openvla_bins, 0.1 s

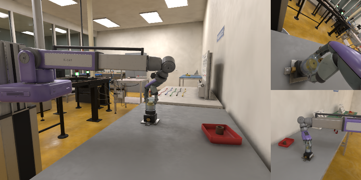R 86 61 885, 1 99 15, -59 -11 80, 55, tips 15 12 122, 24 82 123, 6 81 123, -8 31 78, -18 32 70. Base. Camera 312, -1 -99 -14

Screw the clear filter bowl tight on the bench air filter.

128 128 128 128 146 130 98 129 139 123 128 122 126 128 122 126 128 128 128 128 128 127 128 128 128
